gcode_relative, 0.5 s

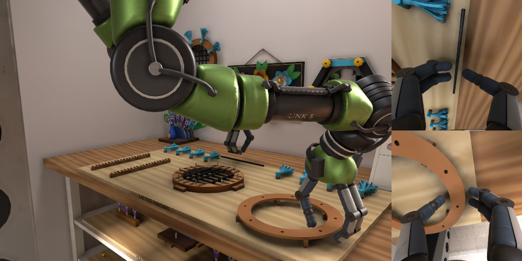R 364 -332 776, 0 0 -100, -17 -98 0, 43, tips 0 -31 145, 12 30 146, -12 30 146. L 688 105 783, 2 0 -100, 100 -3 2, 17, tips 0 18 129, 12 -16 130, -12 -16 131. Base. Camera -182 -543 1048, 70 70 -17, 70 -71 -2

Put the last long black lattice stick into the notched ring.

T1 G91 G1 X0.0 Y0.0 Z0.0 A0.0 B0.0 C0.0 S43.7
T2 G91 G1 X-0.2 Y-1.8 Z-27.0
